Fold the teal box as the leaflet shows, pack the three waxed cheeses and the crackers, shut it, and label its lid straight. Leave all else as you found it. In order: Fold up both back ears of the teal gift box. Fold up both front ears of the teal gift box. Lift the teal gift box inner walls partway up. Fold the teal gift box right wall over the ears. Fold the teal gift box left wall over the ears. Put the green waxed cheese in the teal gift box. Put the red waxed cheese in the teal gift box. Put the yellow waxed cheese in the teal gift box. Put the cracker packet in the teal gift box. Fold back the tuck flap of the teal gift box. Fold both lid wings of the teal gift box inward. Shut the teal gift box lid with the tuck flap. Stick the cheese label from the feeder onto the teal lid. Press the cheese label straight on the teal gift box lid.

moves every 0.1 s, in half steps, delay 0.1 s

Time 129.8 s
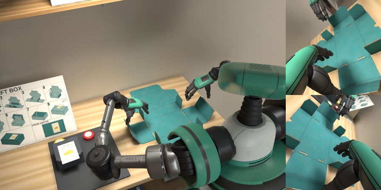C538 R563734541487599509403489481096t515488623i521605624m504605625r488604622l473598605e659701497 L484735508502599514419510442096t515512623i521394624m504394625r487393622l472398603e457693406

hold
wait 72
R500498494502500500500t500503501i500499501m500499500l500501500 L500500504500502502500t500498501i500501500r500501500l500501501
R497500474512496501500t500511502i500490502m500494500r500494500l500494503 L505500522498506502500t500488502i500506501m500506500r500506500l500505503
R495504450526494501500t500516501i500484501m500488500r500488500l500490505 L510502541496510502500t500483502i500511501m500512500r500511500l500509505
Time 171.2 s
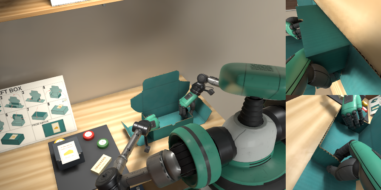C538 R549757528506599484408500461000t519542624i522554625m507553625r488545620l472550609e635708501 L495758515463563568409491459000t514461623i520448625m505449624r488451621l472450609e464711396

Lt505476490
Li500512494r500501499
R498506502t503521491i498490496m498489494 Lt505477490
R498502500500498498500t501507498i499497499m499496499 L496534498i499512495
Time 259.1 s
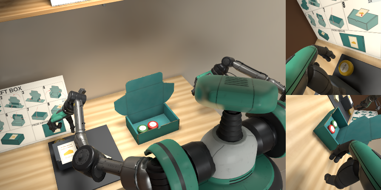C538 R565727541485594530410500456036t515521625i523572625m506573625r490540566l478539560e650689481 L395735489499599487599499485079t515500624i524407626m507406625r490459566l479461559e446694410

L468518498
L488508499500494502500
L498500500
hold
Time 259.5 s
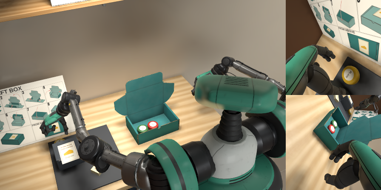C538 R565727541485594530410500456036t515521625i523572625m506573625r490540566l478539560e650689481 L388739489499599486600500498079t515500624i524407626m507406625r490459566l479461559e450691417

hold
L500530500
L498558500
L498572500
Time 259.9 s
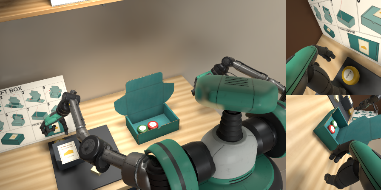C538 R565727541485594530410500456036t515521625i523572625m506573625r490540566l478539560e650689481 L388740489499599486600501498079t515500624i524407626m507406625r490459566l479461559e450692417

L498564502
L500554502
L500542500
L502524500
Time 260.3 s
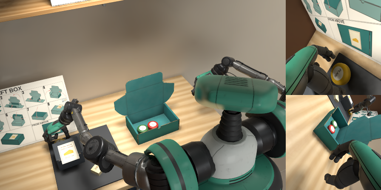C538 R565727541485594530410500456036t515521625i523572625m506573625r490540566l478539560e650689481 L387754489499599486600500498079t515500624i524407626m507406625r490459566l479461559e454695420

hold
hold
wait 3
Lt500494500i500505500m500506500
Lt500488500i500511500m500511500
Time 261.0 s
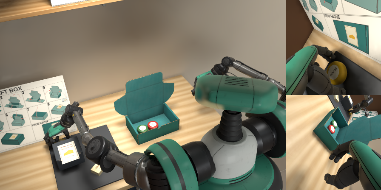C538 R565727541485594530410500456036t515521625i523572625m506573625r490540566l478539560e650689481 L388757489499599486600501498079t515500624i524407626m507406625r490459566l479461559e455696421

Lt500488500i500511500m500512500
Lt500488500i500511500m500512500
Lt500490500i500510500m500511500
Lt500497500i500501500m500501500
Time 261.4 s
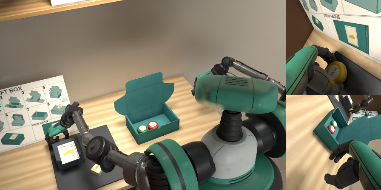C538 R565727541485594530410500456036t515521625i523572625m506573625r490540566l478539560e650689481 L388757489499599486600501498053t515487624i524419626m507420625r490459566l479461559e455696421

Lt501491499i499502499m500502499r500500498l500499498
Lt501484498i499505499m499505498r500500497l501500497
Lr500500497l501499497
Lt501484498i499510499m500509498r500500497l501499498
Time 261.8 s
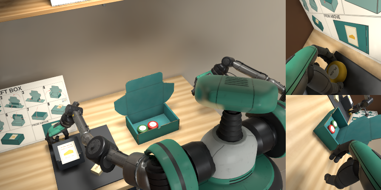C538 R565727541485594530410500456036t515521625i523572625m506573625r490540566l478539560e650689481 L388757489499599486600501498050t515485624i524420625m506420625r490459564l479461558e455696421

Lr500500497l501500498
Lm500509498l500500498
Lr500500497l500500498
L500476500
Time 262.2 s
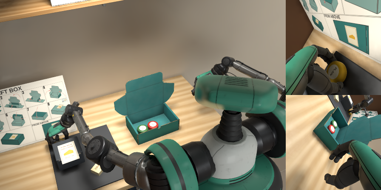C538 R565727541485594530410500456036t515521625i523572625m506573625r490540566l478539560e650689481 L388757489499599486600501498049t515485624i524421625m506421625r490460560l479460554e455696421

L500434498r500499497l500499498
L506404498500502500500e470476470
L520406497500508500500e468480466
L536428500500514500500t501483497i499508499r499499499l500499499e472492462
